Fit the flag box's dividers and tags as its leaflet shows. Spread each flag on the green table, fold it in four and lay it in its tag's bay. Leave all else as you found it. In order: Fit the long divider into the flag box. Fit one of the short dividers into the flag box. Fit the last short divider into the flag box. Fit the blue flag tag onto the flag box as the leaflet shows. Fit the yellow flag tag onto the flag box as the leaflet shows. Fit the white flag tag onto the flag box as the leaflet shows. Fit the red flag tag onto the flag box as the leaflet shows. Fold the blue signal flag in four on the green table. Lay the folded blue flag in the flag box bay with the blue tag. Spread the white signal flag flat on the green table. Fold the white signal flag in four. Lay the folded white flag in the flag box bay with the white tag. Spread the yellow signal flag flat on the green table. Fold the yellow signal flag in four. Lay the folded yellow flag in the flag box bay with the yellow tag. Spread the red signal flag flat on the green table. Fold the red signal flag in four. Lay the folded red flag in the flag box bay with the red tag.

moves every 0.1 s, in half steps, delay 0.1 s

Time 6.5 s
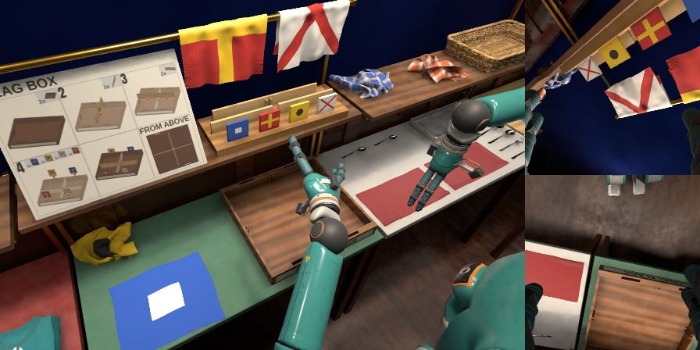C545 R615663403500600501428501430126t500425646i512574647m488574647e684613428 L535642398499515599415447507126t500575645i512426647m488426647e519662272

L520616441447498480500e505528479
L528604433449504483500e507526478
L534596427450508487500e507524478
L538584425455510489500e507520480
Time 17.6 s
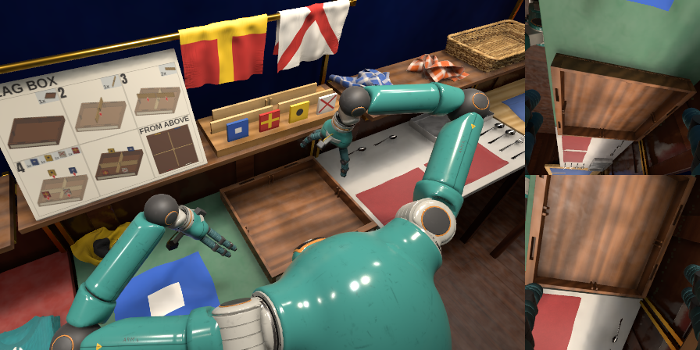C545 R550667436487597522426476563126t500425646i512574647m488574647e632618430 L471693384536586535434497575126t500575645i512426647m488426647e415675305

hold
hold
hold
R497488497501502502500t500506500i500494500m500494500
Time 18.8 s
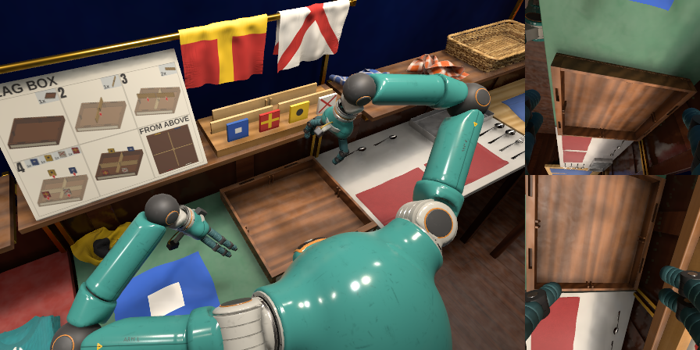C545 R545651433482594530437466570086t500445646i512548647m488548647e627611429 L471693384536586535434497575126t500575645i512426647m488426647e415675305

R485452489505512507500t500508500i500488500m500488500e485474489
R482454492505510507500t500509500i500488500m500488500e487474488
R481456495505510507500t500509500i500489500m500489500
R475462501505510507500t500509500i500495500m500495500
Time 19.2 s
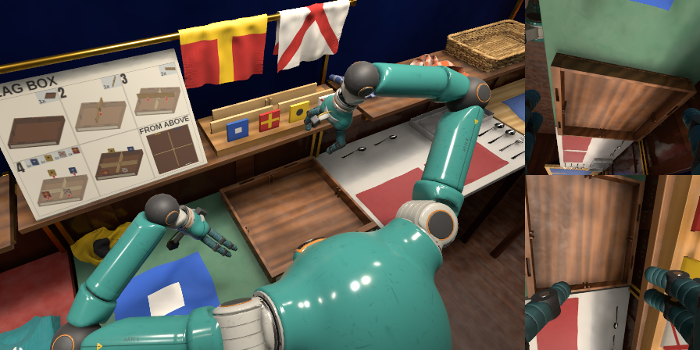C545 R541641431480592535445460573062t500455646i512534647m488534647e623606426 L471692384536586535434497575126t500575645i512426647m488426647e415675305

R469466508505508507500t500510500i500496500m500496500
R465472514505506507500t500512500i500497500m500497500
R460476520502506506500t500503499i500495499m500495499
R459478522502506506500t500511497i500489497m500489497
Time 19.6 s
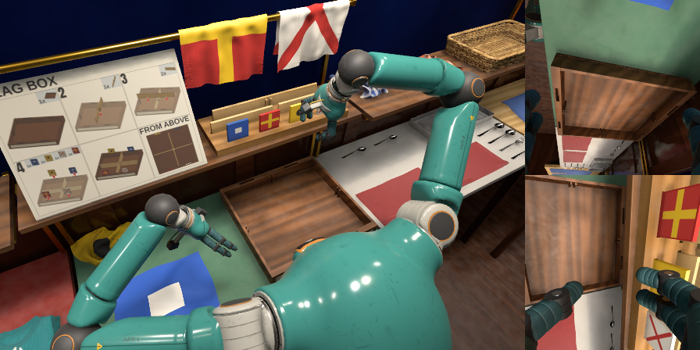C545 R533633434478589539452455576043t500468646i512528647m488528647e616603426 L471693384536586535434497575126t500575645i512426647m488426647e415675305

R459476522504506505500t500504499i500498499m500498499
R459476520504506505500t500510498i500496499m500496499
R459478522504506505500t500498501i500506501m500506501
R460484524502506506500
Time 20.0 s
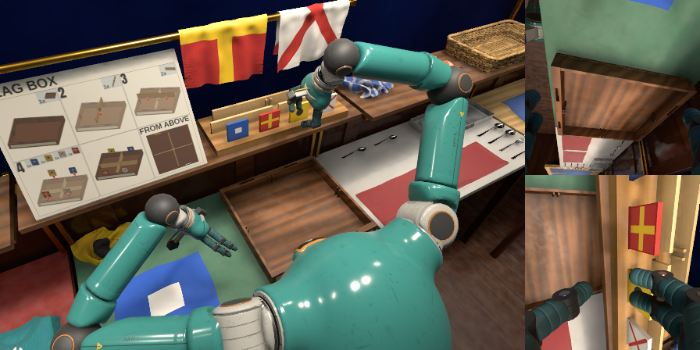C545 R525629438477588542457452576031t500475644i512523645m488523645e608601427 L471693384536586535434497575126t500575645i512426647m488426647e415675305

R460488529502504506500
R461494532i500502501m500502501e471494498
R464498535e470498501
R464500535e467502504
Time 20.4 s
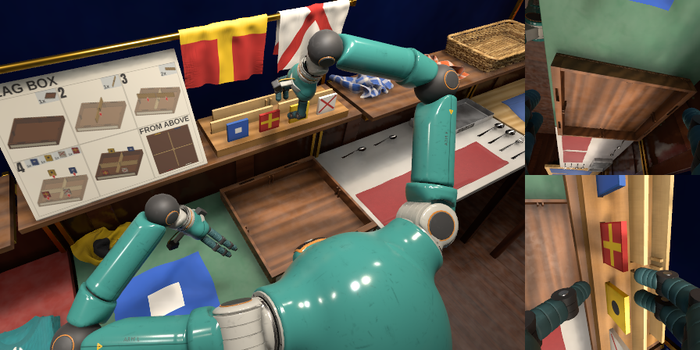C545 R517627444476587543460451577041t500471645i512528646m488528646e601600427 L471692384536586535434497575126t500575645i512426647m488426647e415674305

R465504537
R467502536
R470504533
R475502525
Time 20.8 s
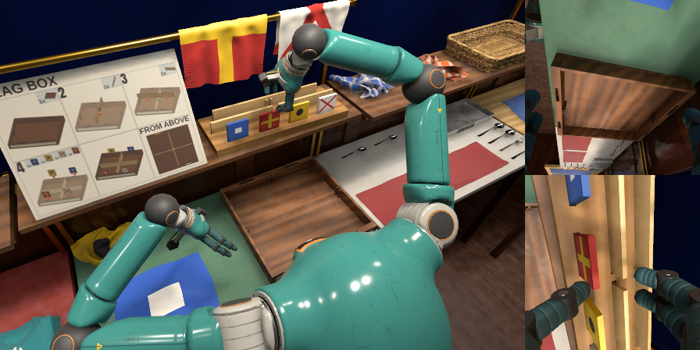C545 R509627452476587543460451577041t500471645i512528647m488528647e594601428 L471693384536586535434497575126t500575645i512426647m488426647e415675305

R483502517
R491500510
hold
hold
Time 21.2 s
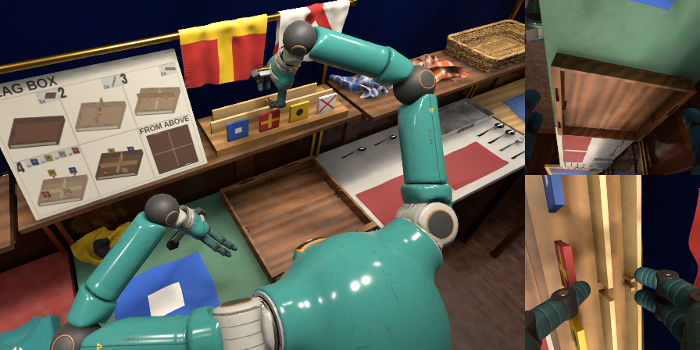C545 R506627455475587543460450577041t500471645i512528647m488528647e591602429 L471693384536586535434497575126t500575645i512426647m488426647e415675305

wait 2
Rt500508501i500501500m500501500
Rt500518499
Rt500521496
Rt500521494
